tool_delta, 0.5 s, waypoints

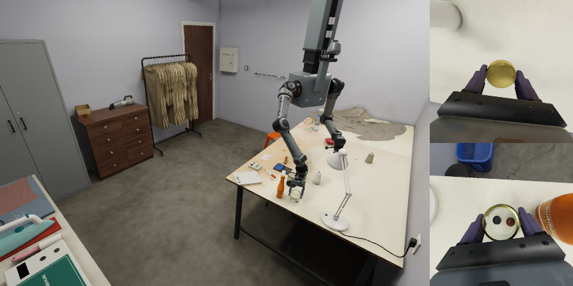R 603 1068 1223, -23 85 -47, -90 0 43, 71. L 1037 988 1532, 2 98 -18, 68 11 73, 60. Base. Camera 1125, 0 46 89, 100 -1 0

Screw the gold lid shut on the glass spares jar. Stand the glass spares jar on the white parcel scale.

R521501452501499498490 L487495448501499489490 B500500500
